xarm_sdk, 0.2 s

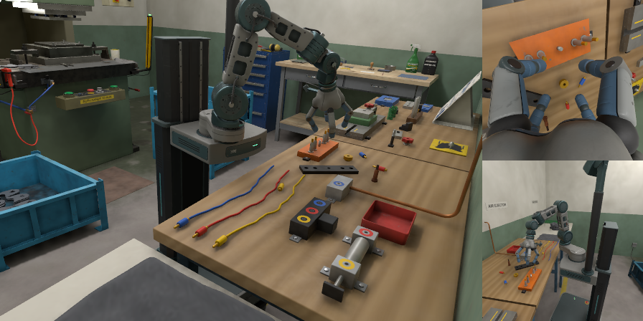R 366 290 128, -3 38 -93, 74 63 24, 84, tips 0 -52 157, 51 0 157, 0 51 157, -51 0 157. Base. Camera 1023 -812 492, -66 65 -39, 68 73 5
arm.set_servo_cartesian([366.0, 289.8, 128.3, 165.6, -17.2, 134.9])
arm.set_gripper_position(446)
arm.move_thumb(0.0, -51.7, 157.1)
arm.move_index(51.3, 0.0, 157.4)
arm.move_middle(0.0, 51.4, 157.2)
arm.move_ring(-51.2, 0.0, 157.3)
base.move(0.0, 0.0, 0.0)

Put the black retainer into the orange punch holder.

arm.set_servo_cartesian([378.0, 276.8, 126.1, 167.7, -17.4, 124.7])
arm.set_gripper_position(448)
arm.move_thumb(0.0, -52.0, 157.2)
arm.move_index(51.5, 0.0, 157.4)
arm.move_middle(0.0, 51.7, 157.0)
arm.move_ring(-51.3, 0.0, 157.2)
base.move(-0.1, 0.0, 0.0)
